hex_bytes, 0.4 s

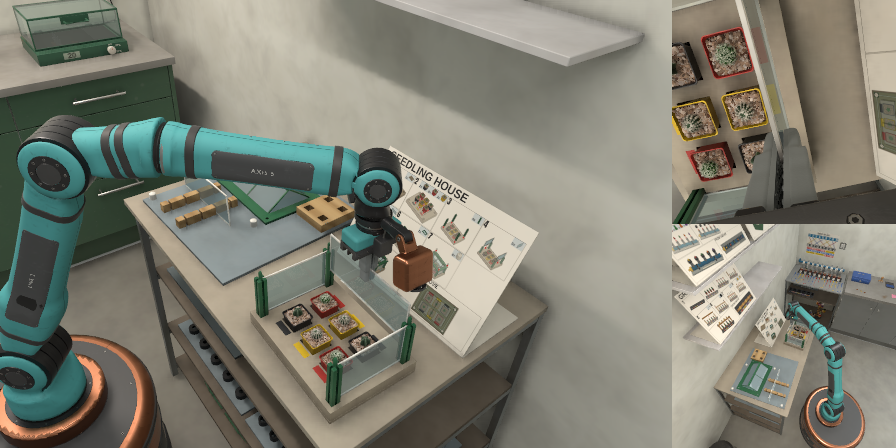R 92 701 783, 0 100 0, 81 0 59, 2. Base. Camera 865, 2 60 80, 100 -4 0

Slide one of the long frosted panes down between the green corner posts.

7FB7FD98C800800800FF4800800800
